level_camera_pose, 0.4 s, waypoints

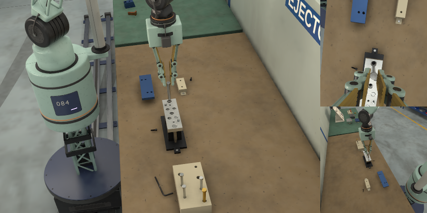R -33 867 1252, 1 100 -2, 99 0 11, 16. Base. Camera 1944, -5 62 78, 100 7 0
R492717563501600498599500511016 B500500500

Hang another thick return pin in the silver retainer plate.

R491720565500600500599500511009
